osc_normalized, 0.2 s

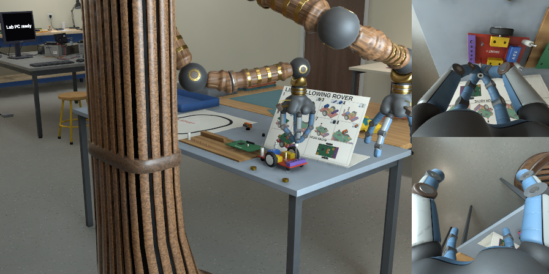R 514 -630 968, 0 0 -100, 0 100 0, 195, tips 0 -110 179, 109 0 179, 0 109 179, -109 0 179. L 532 -188 897, 1 0 -100, -71 70 0, 8, tips 0 14 178, 14 0 179, 0 -13 179, -14 1 179. Base. Camera -1030 -1512 1467, 61 74 -27, 77 -64 -1

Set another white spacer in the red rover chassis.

[0.000, 0.000, 0.000, 0.000, 0.000, 0.000, -1.00, 0.000, 0.000, 0.000, 0.000, 0.000, 0.000, 0.000, 0.000, 0.000, 0.000, 0.000, 0.000, 0.001, 0.005, -0.036, 0.000, 0.000, 0.000, 1.00, 0.000, 0.000, 0.000, 0.003, 0.007, -0.006, 0.000, -0.007, 0.001, 0.002, -0.002, -0.009, 0.000, 0.000, 0.000]
